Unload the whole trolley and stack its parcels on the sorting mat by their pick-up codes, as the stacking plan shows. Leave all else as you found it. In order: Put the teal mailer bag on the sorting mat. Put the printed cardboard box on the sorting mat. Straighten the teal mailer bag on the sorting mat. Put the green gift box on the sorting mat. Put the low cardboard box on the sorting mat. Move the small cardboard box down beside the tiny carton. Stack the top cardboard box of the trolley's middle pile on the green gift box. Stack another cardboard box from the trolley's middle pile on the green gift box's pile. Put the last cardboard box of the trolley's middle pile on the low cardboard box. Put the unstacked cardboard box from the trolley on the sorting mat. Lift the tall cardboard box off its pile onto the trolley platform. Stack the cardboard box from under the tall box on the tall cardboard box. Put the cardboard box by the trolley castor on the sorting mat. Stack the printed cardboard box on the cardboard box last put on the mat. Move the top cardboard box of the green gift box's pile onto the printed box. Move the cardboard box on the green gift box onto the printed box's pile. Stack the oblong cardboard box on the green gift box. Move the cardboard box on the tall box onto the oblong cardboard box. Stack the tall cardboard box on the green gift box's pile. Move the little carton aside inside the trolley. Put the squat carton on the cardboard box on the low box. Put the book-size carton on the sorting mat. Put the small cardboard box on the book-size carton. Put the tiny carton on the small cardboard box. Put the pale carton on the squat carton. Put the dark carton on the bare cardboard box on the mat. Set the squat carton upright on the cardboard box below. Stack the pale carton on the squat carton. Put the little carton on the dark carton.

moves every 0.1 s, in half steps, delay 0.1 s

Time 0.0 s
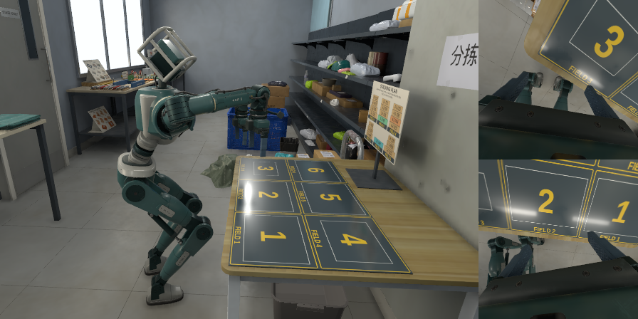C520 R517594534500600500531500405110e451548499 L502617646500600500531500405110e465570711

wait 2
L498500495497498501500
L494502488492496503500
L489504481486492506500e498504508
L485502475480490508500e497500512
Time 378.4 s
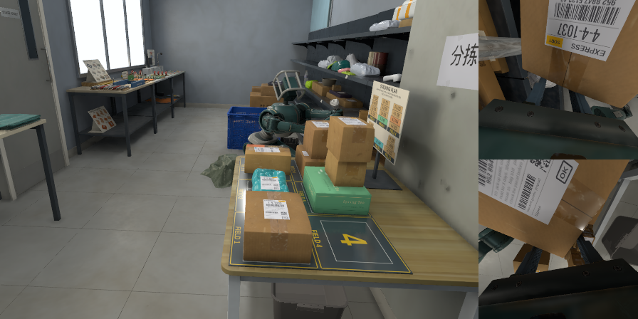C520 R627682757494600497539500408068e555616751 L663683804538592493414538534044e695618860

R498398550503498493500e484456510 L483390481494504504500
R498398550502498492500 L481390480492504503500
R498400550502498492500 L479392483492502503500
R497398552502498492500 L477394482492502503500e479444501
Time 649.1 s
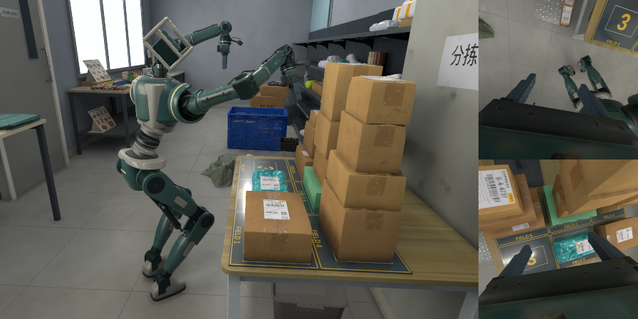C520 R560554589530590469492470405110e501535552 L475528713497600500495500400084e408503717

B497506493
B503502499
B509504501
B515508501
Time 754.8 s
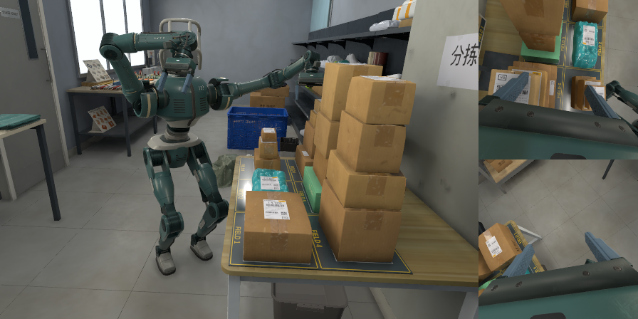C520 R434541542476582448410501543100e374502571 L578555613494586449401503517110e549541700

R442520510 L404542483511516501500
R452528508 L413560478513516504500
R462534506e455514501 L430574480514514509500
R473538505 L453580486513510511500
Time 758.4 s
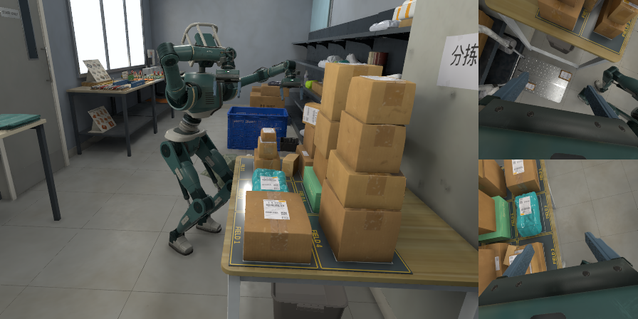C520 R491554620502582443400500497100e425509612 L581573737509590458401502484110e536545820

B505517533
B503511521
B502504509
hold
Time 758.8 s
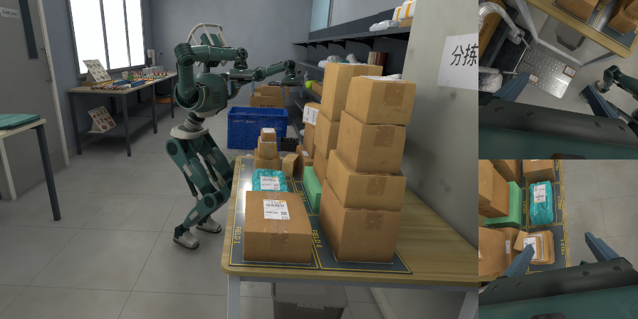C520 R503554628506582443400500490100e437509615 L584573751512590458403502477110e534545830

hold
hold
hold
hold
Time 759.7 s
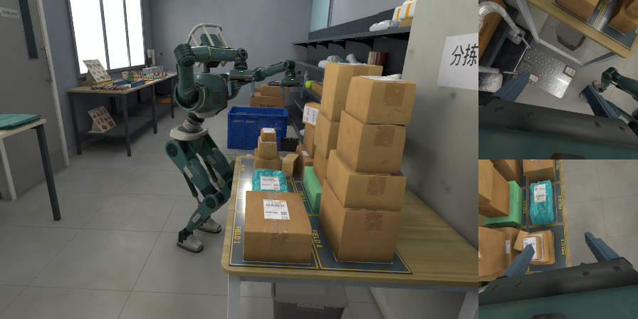C520 R502556627506582443400500490100e437511615 L584575750512590459403502477110e534547830

R500534500e500534500 L500534500e500534500
R500540500e500538500 L500540500e500540500
R500548500e501542498 L500548500e499544502
R500550500e501544498 L500550500e499544502
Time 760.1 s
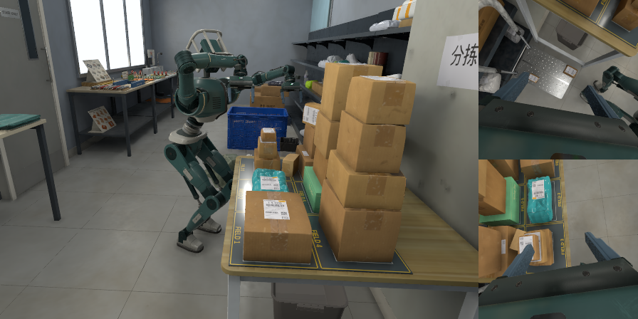C520 R502565627506582443400500490100e437519615 L584584750512590459403502477110e533555830

R500548500e501544498 L500548500e499542502
R500542500e500542500 L500540500e500540500
R500538500e500540500 L500540500e500542500
R500536500e500540500 L500538500e501540498
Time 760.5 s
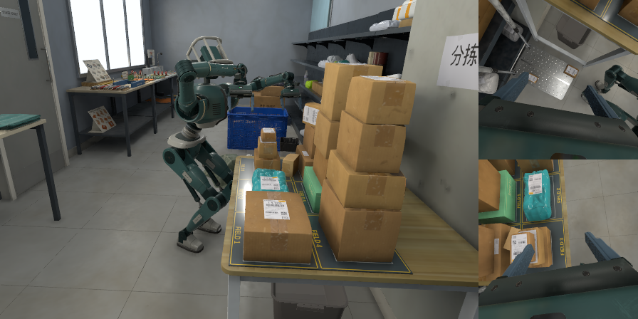C520 R502575627506582443400500490100e437529615 L584593750512590459403502477110e533564830

R500540500e500540500 L500540500e500540500
R500542500e500540500 L500540500e500540500
R500540500e500540500 L500540500e500540500
R500538500e500538500 L500538500e500538500
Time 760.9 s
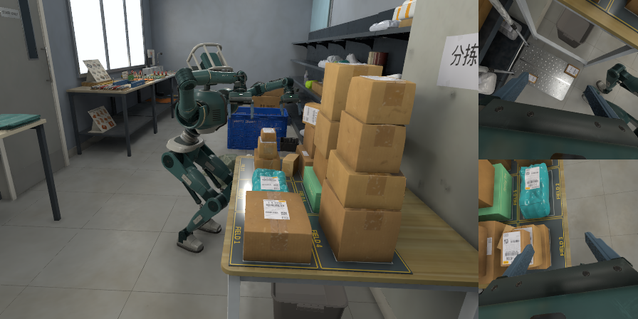C520 R503583627506582443400500490100e437537614 L584602750512590459403502477110e533573830

R500538500e500538500 L500538500e500538500
R500536500e500538500 L500536500e500538500
R500538500e499540502 L500538500e500538500
R500540500e499542502 L500540500e500542500
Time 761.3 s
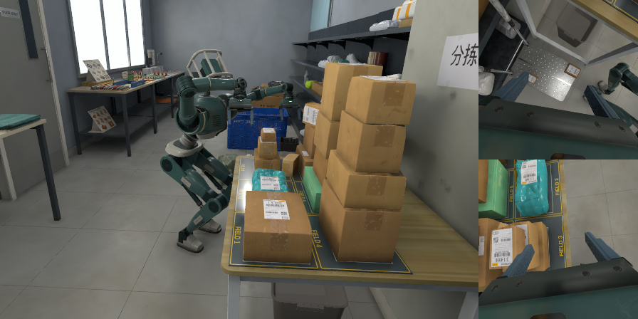C520 R502592627506582443400500490100e437546615 L584611750512590459403502477110e533582830

R500542500e500542500 L500542500e500544500
R500544500e501542498 L502544501e500542500
R500540500e500540500 L500538500e500538500
R500540500e500540500 L500540500e500540500
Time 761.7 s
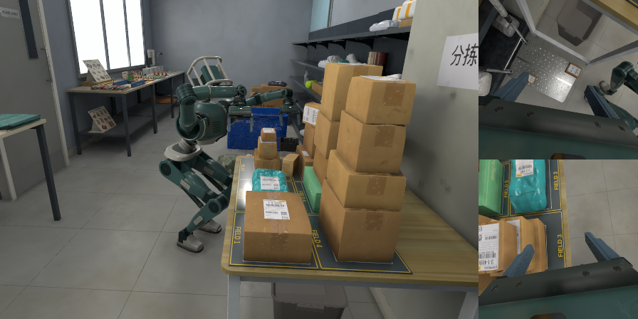C520 R502600627506582443400500490100e437553614 L584619750512590459403502477110e533589830

R500540500e500540500 L500542500e500540500
R500540500e500540500 L500540500e500540500
R500538500e500540500 L500538500e500540500
R500540500e500540500 L500540500e500540500
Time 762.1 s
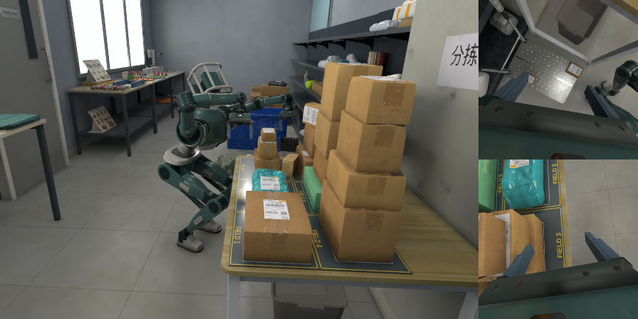C520 R502609627506582443400500490100e437562615 L584627750512590459403502477110e533597830

R500540500e500540500 L500540500e500540500
R500540500e500540500 L500540500e500540500
R500536500e499538502 L500536500e500538500
R500530500e498538504 L500530500e501536498
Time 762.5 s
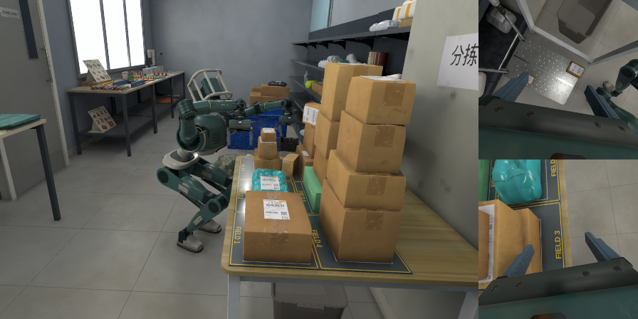C520 R503618627506582443400500490100e437573615 L584637750512590459403502477110e533608830

R500520500e498528504 L500520500e501528498
R500510500e499514502 L500510500e501514498
hold
hold
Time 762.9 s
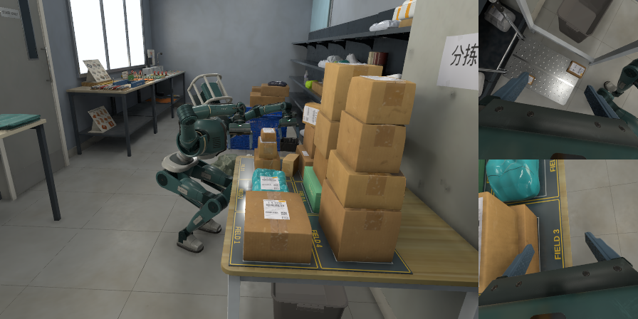C520 R502621627506582443400500490100e437577615 L584640750512590459403502477110e534612830

L495516496500500500493
L491534491502502501500
L485552486502504501500
L478570481502504501493
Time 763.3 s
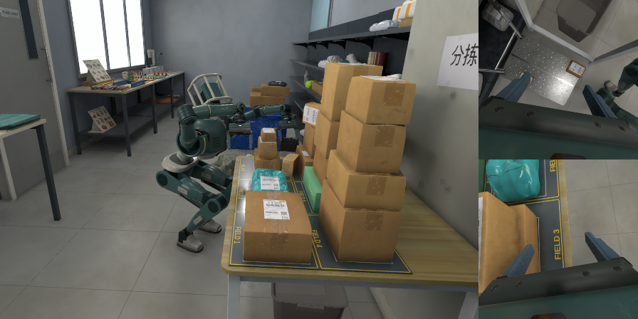C520 R502621627506582443400500490100e437577615 L582646748511591459402502479103e534614830

L474584476504504500500
L471594473504506500500
L469596472504508502500e511516492
L468598474504506502500e512512488
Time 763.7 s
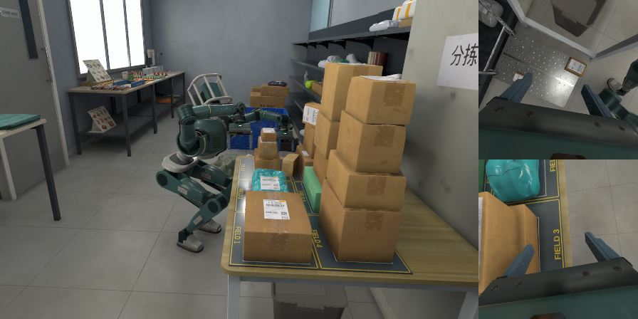C520 R502621627506582443400500490100e437577615 L576666743509592462402502483096e535618829

L469598472504506500500e516512485
L471596473504506500500e521518479
L469596472504506502500e524516474
L468598474504506502500
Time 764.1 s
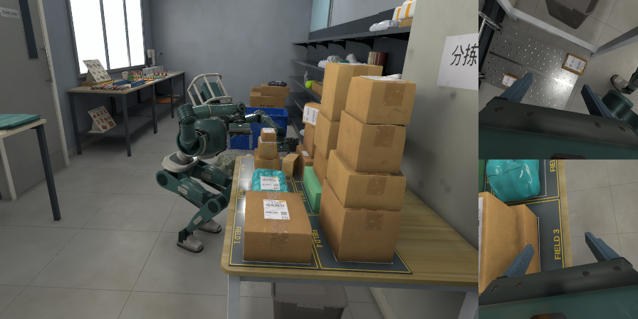C520 R502621627506582443400500490100e437577615 L569688736506593465401502487096e540621825

L470596475503506499500
L468596474504506500500
L469598472504506502500
L471596473504506502500e530530448
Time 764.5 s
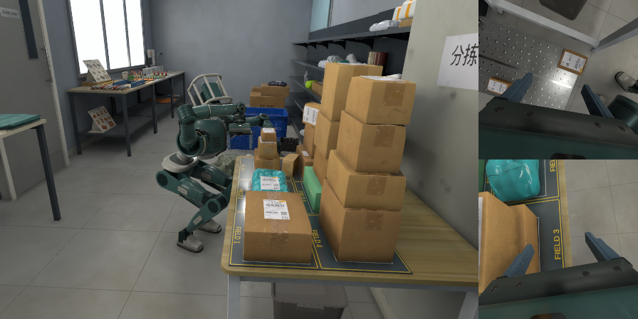C520 R502621627506582443400500490100e437577615 L563709730504594467400501492096e546627816

L469598472504506502500
L469596472503506499500
L470596475503506499500
L470594475504506500500
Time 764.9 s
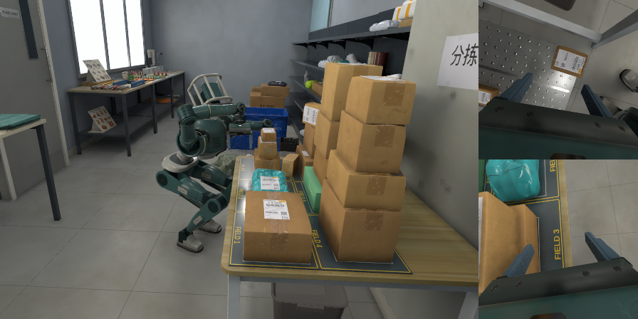C520 R502621627506582443400500490100e437577615 L556730724502595469400501496096e551637804

L471594473504506502500e509554440
L469594472504506502500e504554440
L474584476504506500500e499552446
L476576480503506499500e494552453
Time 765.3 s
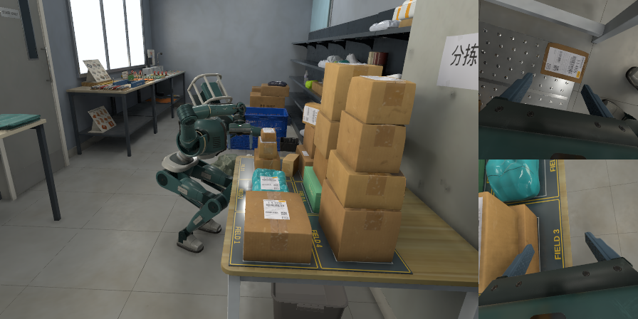C520 R502621627506582443400500490100e437577615 L550750718500596473400500501096e552649791

L483556485
L487536489502502501500
L494518495
hold
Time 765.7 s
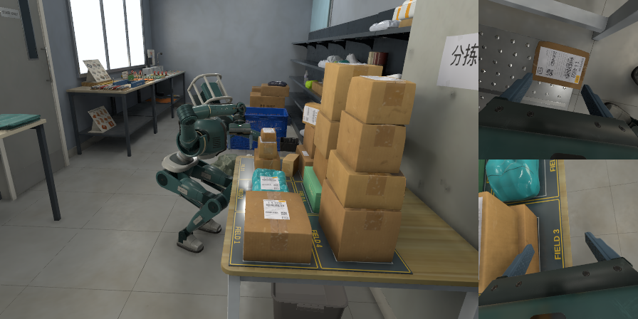C520 R502621627506582443400500490100e437576615 L547759716499597474400500503096e551655785

hold
hold
L500504487
L499512471
L496522454
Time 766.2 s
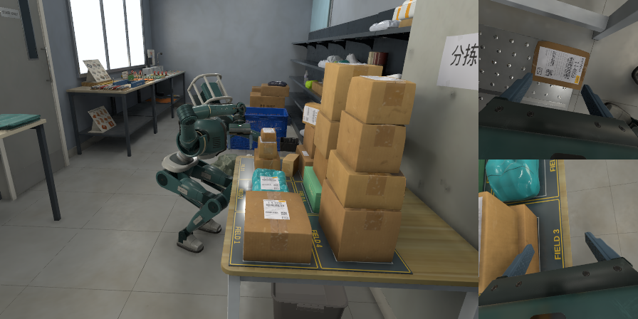C520 R502621627506582443400500490100e437576615 L547760714499596474400500503096e550657782

L493530437500502500500
L492534421
L491540413
L493548423500502500500e463542416
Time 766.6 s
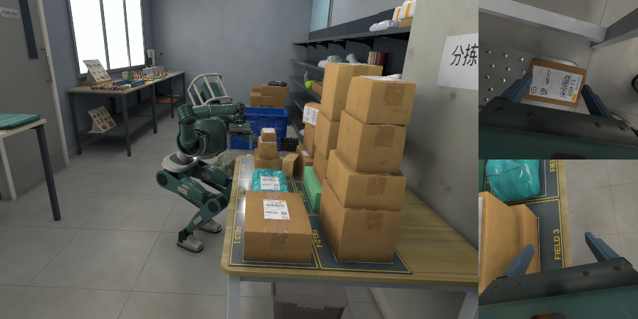C520 R502621627506582443400500490100e437576615 L545767699498597474400500504096e546665767

L493556437
L495560455
L496560471
L501548489499500497500
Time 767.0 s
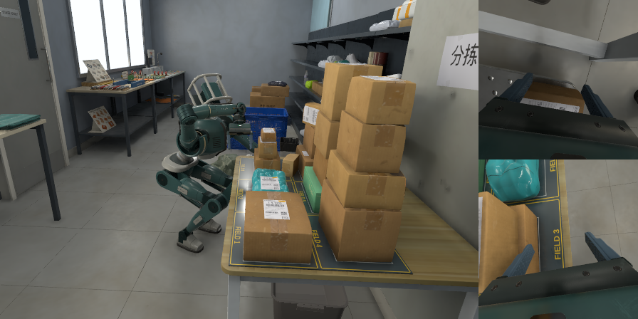C520 R502621627506582443400500490100e437576615 L544779686498597474400499505096e535676753

L500538500
L502520514
L503506526
L505500531
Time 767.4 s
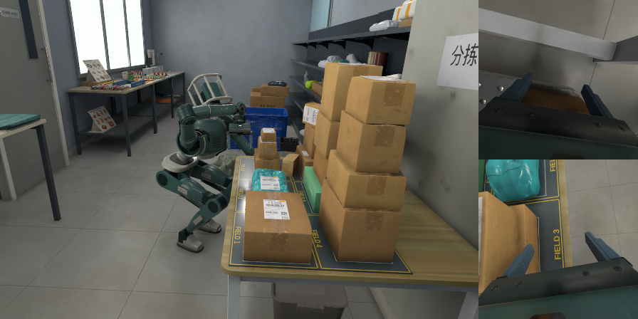C520 R502621627506582443400500490100e437576615 L544786687499596474400500505096e531679752

L500500531
L502502543e523488531
L502502552
L504500557
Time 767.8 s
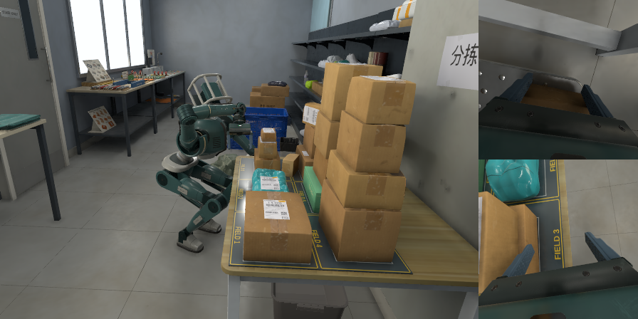C520 R502621627506582443400500490100e437577615 L544786696499596474400500505096e537677760

L504500557
L503502559
L501502558
L503500559
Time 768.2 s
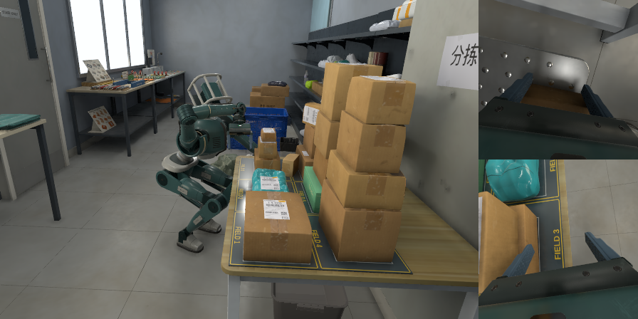C520 R502621627506582443400500490100e437577615 L545786708499596474400500505096e540675771

L504500557
L504502557e510486538
L501502558500504500500e509488537
L494500548500514500500e502492537
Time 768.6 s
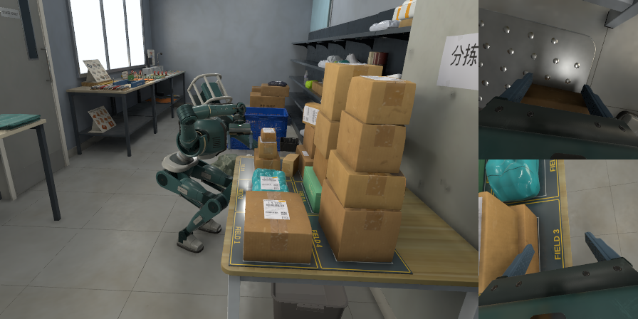C520 R502621627506582443400500490100e437577615 L546786721499596474400500505096e542672780

L488502543500524500500e500496533
L484502537500532500500e501494525
L486500538502534501500e501494525
L489500537500534500500e499496526
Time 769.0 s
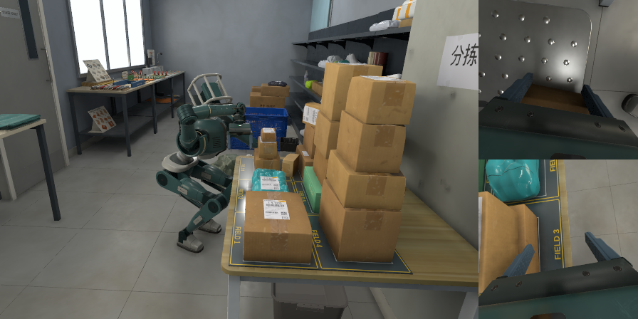C520 R502621627506582443400500490100e437577615 L544786729495596474402500521096e543671785

L491502538500534500500e498498523
L493502539500536500500e499494520
L494500539500534500500e502492519
L499500539500534500500
